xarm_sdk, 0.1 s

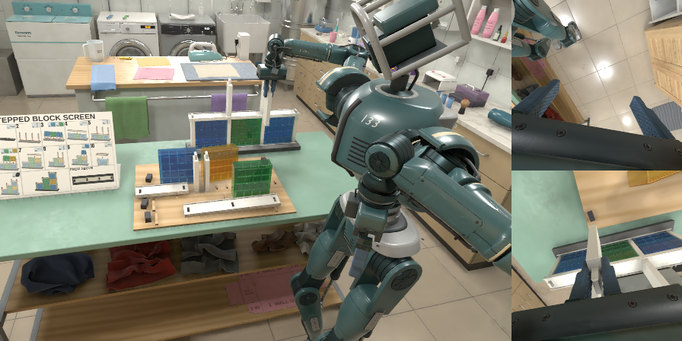R 158 -626 334, 1 -13 -99, 100 2 1, 15. L 238 303 373, 0 -1 -100, 57 82 -1, 110. Base. Camera 588 738 855, -24 -81 -53, -97 24 7
right.set_servo_cartesian([158.1, -626.3, 333.6, 179.6, 7.7, 91.4])
right.set_gripper_position(118)
left.set_servo_cartesian([238.3, 302.5, 373.3, -179.6, 0.2, 145.5])
left.set_gripper_position(850)
base.move(0.0, 0.0, 0.0)

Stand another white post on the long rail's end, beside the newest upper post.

right.set_servo_cartesian([115.4, -658.6, 336.6, 179.8, 8.0, 91.6])
right.set_gripper_position(2)
left.set_servo_cartesian([238.3, 302.4, 373.4, -179.7, 0.2, 145.5])
base.move(0.2, 0.0, 0.0)
